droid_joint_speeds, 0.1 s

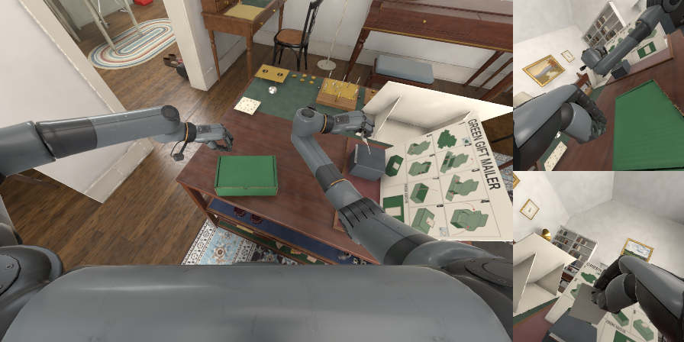R joints 30 12 -19 62 -63 -112 106, 585 -377 1010, 5 -76 -65, -18 -65 74, 0, tips 17 43 122, 24 54 124, 6 57 124, -13 55 120. L joints 58 71 -76 105 138 -23 -68, 548 108 952, 13 -36 -93, -31 87 -38, 0, tips 16 -40 123, 24 -51 125, 6 -50 124, -13 -51 121. Torso joints 733. Base. Head 0 58. Camera 121 -1 1478, 53 0 -85, 0 -100 0

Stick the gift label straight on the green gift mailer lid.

[-0.44, 0.01, -0.28, 0.70, -0.12, 0.31, -0.23, 1.00, 0.000, 0.000, 0.000, 0.000, 0.000, 0.000, 0.000, 0.000, 0.000, 0.000, 0.000, 0.000, 0.01, -0.04, -0.01, -0.04, -0.01, -0.01, 0.01, 1.00, 0.000, 0.000, 0.000, 0.000, 0.000, 0.000, 0.000, 0.000, 0.000, 0.000, 0.000, 0.000, -0.003, 0.000, 0.000, 0.00, 0.00, 0.00]
